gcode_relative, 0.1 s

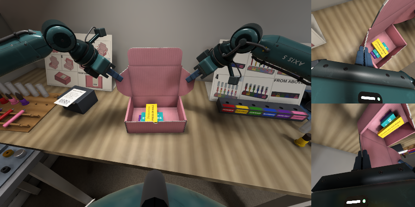R 545 -138 961, 38 47 -80, -76 65 2, 2. L 537 139 971, 41 -45 -79, -73 -69 2, 2. Base. Head 0 42. Camera 113 0 1219, 74 0 -67, -1 -100 0

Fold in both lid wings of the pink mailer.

T1 G91 G1 X-0.1 Y1.9 Z0.1 A-0.1 B-0.1 C-4.4 S0.5
T2 G91 G1 X0.1 Y-2.4 Z0.0 A0.1 B-0.1 C4.1 S0.0
